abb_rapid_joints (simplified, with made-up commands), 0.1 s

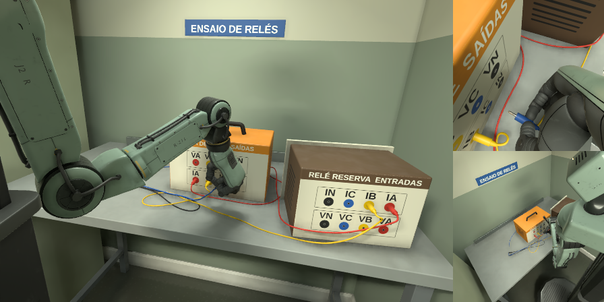R joints 52 3 112 2 -101 65, 398 -321 918, 42 40 -81, -26 -81 -53, 0, tips 24 43 128, 25 66 131, 8 55 75, -14 52 67. Torso joints 744. Base. Camera -319 -316 1271, 95 -4 -31, -3 -100 4
MoveAbsJ [52.3,3.3,111.8,2.5,-101.2,65.2], v10, fine, tool0;
g_MoveTo 0.0;
Set_thumb [23.6,43.1,128.0];
Set_index [24.7,65.8,130.6];
Set_middle [7.8,54.6,75.2];
Set_ring [-13.6,52.3,66.9];
Set_torso [744.3];
Set_base [0.0,0.0,0.0];

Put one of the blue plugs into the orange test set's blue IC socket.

MoveAbsJ [56.9,5.3,105.4,8.3,-98.3,61.8], v300, fine, tool0;
g_MoveTo 0.1;
Set_thumb [27.3,66.5,113.8];
Set_index [29.8,44.6,116.4];
Set_middle [7.8,54.5,75.3];
Set_ring [-13.5,52.7,66.1];
